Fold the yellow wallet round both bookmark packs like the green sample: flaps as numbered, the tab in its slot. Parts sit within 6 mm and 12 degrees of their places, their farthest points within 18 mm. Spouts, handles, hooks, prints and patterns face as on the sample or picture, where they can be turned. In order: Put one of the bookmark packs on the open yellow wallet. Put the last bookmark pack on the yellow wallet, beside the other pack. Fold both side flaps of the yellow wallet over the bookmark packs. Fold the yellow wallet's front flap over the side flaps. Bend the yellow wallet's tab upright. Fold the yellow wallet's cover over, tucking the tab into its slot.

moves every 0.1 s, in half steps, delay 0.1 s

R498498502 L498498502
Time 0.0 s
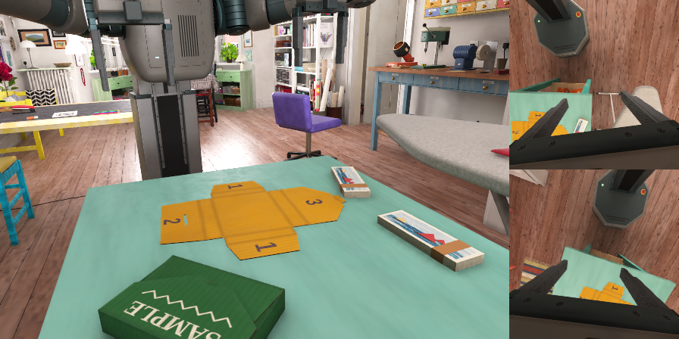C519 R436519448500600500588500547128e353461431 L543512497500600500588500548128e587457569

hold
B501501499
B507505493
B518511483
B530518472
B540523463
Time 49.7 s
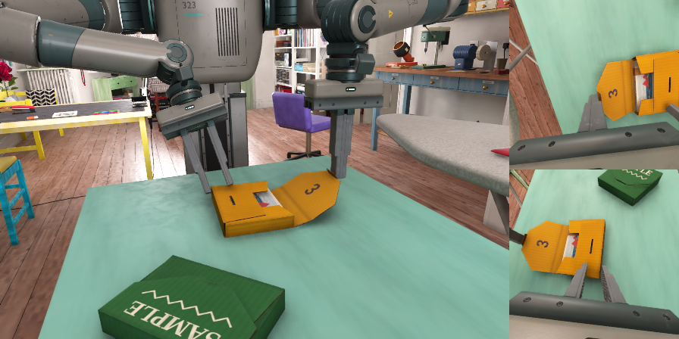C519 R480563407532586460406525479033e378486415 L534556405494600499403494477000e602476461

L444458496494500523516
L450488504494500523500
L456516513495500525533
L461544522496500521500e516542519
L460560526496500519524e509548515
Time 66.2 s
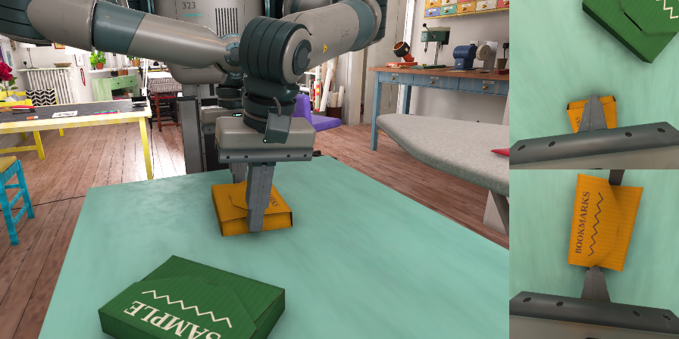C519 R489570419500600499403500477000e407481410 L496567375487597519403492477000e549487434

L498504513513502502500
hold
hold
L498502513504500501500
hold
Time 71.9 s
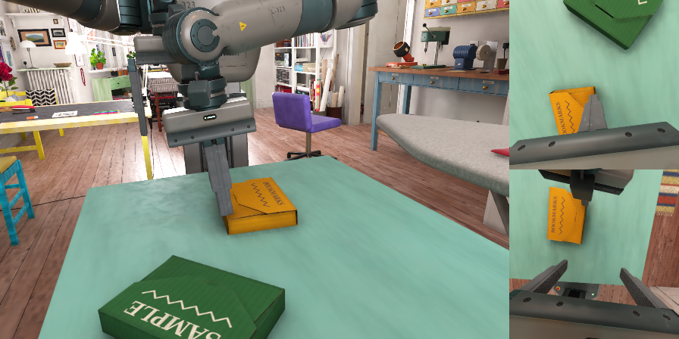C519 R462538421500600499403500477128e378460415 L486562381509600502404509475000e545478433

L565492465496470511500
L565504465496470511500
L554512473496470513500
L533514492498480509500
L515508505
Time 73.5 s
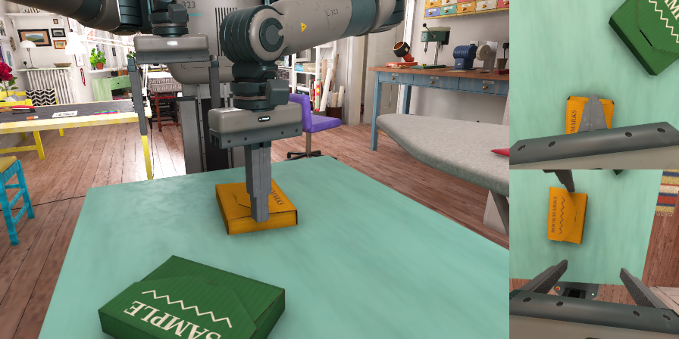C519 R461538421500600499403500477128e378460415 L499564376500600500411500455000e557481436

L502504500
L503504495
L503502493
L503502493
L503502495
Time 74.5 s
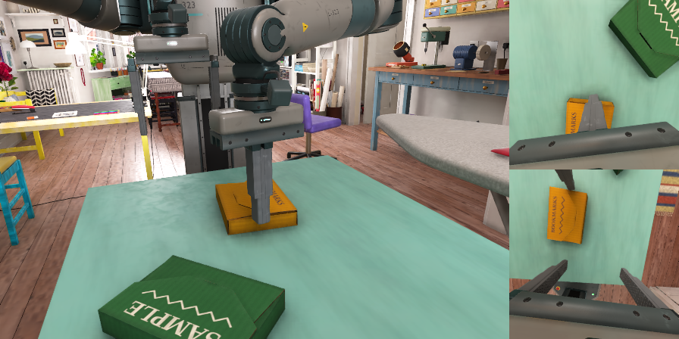C519 R461538421500600499403500477128e378460415 L499564374500600500411500455000e556481436

L520428508
L538410515500500500540
L561408523500500500540
L579416530500500500540
L594428533500500500540e582460533
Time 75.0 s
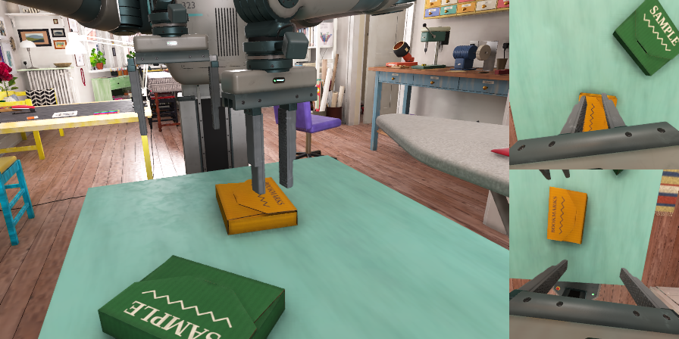C519 R461537421500600499403500477128e378460415 L507548377500600500411500455046e566471439

L598438534500500500540e585462541
L587450530500500500540e570468535
L570462525502500500540
L544476518502500500513
hold
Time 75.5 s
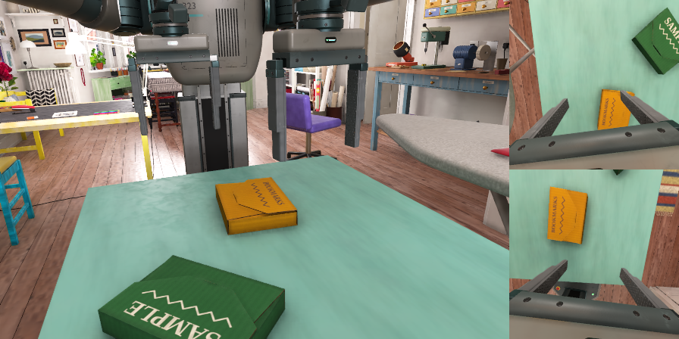C519 R462537421500600499403500477128e378460415 L524538383500600500411500455128e581465446

hold
hold
hold
hold
hold
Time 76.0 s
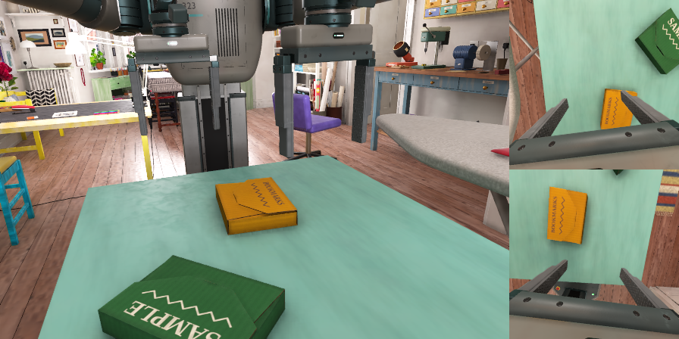C519 R462538421500600499403500477128e378460415 L525538383500600500411500455128e581465446

hold
hold
hold
hold
hold
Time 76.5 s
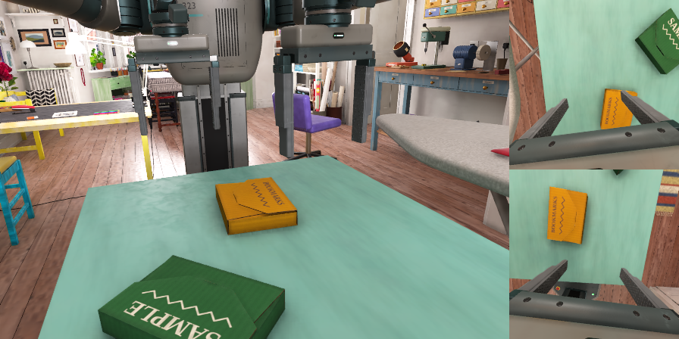C519 R462538421500600499403500477128e378460415 L525538383500600500411500455128e581465446

done
